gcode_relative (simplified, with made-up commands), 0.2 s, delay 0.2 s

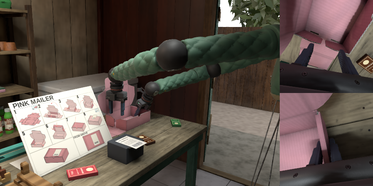R 887 192 25, 50 -3 -86, -6 -100 0, 17. L 874 418 99, 0 -1 -100, -99 -11 0, 61. Base. Camera 25 1490 538, 53 -81 -23, -83 -55 2

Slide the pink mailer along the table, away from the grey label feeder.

T1 G91 G1 X-6.5 Y-0.1 Z1.1 A0.3 B7.9 C0.1 S17.4
T2 G91 G1 X-1.9 Y-2.0 Z2.2 A-0.2 B0.3 C7.1 S64.4
